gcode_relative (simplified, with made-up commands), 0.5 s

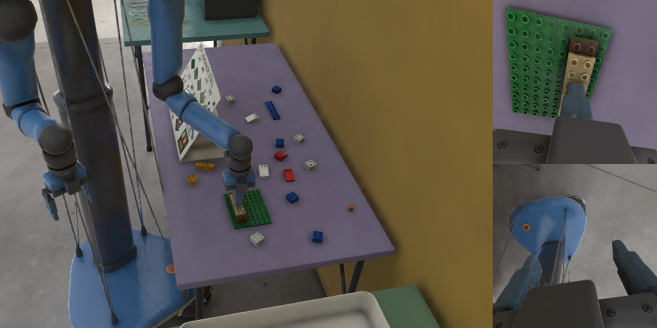R 229 -230 994, 0 0 -100, 0 -100 0, 94. L 354 249 808, 0 0 -100, -46 -89 0, 0. Base. Camera 1222 -549 1969, -55 53 -65, 66 75 4

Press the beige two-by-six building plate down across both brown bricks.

T2 G91 G1 X24.2 Y27.5 Z19.9 A0.2 B-0.2 C2.9 S40.0
